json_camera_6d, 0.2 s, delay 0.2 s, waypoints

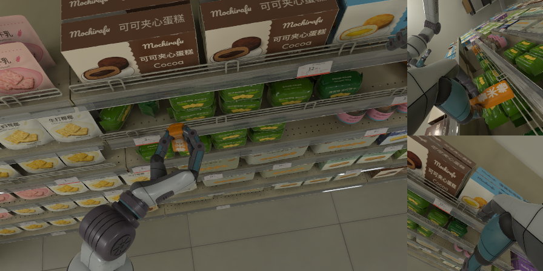R 359 -103 634, 6 38 92, -15 -91 39, 119, tips 21 -14 152, 30 130 154, 6 130 155. L -56 4 824, 6 -89 46, -100 -3 8, 17, tips 22 -38 153, 30 -75 154, 6 -75 155. Camera 2040, -6 -38 -92
{"right": {"position": [0.359, -0.103, 0.634], "rotation": [-0.988, 0.157, -0.005, -0.146, -0.910, 0.387], "gripper": 0.119, "thumb": [0.021, -0.014, 0.152], "index": [0.030, 0.130, 0.154], "middle": [0.006, 0.130, 0.155]}, "left": {"position": [-0.056, 0.004, 0.824], "rotation": [0.054, 0.461, 0.886, -0.997, -0.029, 0.076], "gripper": 0.017, "thumb": [0.022, -0.038, 0.153], "index": [0.030, -0.075, 0.154], "middle": [0.006, -0.075, 0.155]}}

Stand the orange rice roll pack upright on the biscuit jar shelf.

{"right": {"position": [0.360, -0.103, 0.634], "rotation": [-0.988, 0.156, -0.004, -0.146, -0.911, 0.387], "gripper": 0.119, "thumb": [0.021, -0.014, 0.152], "index": [0.030, 0.130, 0.154], "middle": [0.006, 0.130, 0.155]}, "left": {"position": [0.080, 0.016, 0.891], "rotation": [0.044, 0.461, 0.886, -0.986, -0.125, 0.114], "gripper": 0.015, "thumb": [0.022, -0.038, 0.153], "index": [0.030, -0.074, 0.154], "middle": [0.006, -0.075, 0.154]}}
